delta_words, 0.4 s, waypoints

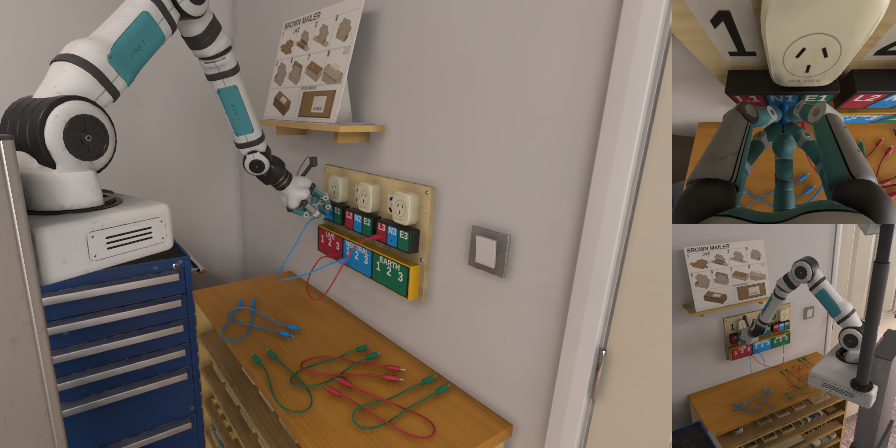R -39 287 1179, 63 66 40, -14 61 -78, 16, tips 0 -18 147, 17 -6 147, 4 8 144, 12 -17 94, -11 -1 145. Camera 593, 0 26 97, 100 -2 0

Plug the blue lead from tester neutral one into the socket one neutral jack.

R up 1 tipaway 0 open 2i500500500m505507502r500500500l494498500
